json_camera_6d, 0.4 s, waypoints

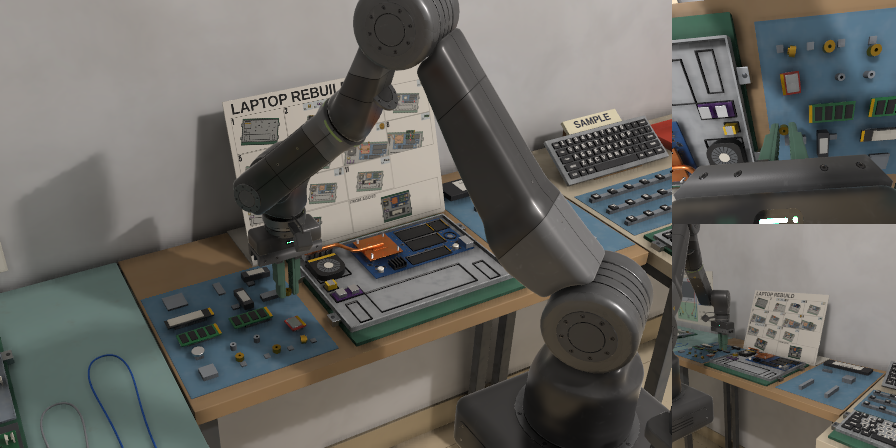R -82 107 1349, 0 85 53, -89 25 -39, 13. Base. Camera 835, -1 -85 -52
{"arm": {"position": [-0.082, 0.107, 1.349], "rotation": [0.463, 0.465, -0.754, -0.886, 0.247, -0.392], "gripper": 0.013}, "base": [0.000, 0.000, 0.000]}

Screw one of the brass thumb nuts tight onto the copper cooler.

{"arm": {"position": [-0.019, 0.064, 1.377], "rotation": [0.481, 0.459, -0.747, -0.877, 0.255, -0.408], "gripper": 0.000}, "base": [0.000, 0.000, 0.000]}
